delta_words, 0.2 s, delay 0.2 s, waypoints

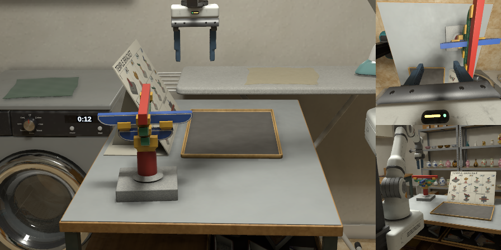R 11 311 1482, -1 100 -1, -100 -1 -3, 70. Base. Camera 648, -1 31 95, 100 2 0

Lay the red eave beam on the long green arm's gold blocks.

R right 4 down 9 away 1 tipright 1 B500500500
